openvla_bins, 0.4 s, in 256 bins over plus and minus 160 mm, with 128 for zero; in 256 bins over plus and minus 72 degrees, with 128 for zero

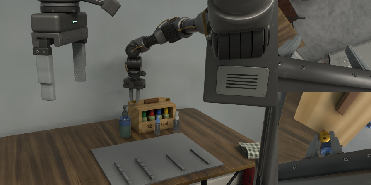R -25 42 1648, 0 96 29, 93 11 -34, 25. L -129 -17 532, 0 96 29, -23 29 -93, 110. Base. Camera 1441, 0 -96 -29

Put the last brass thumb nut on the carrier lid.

127 136 131 128 128 128 39 128 128 128 128 128 128 255 128 128 128
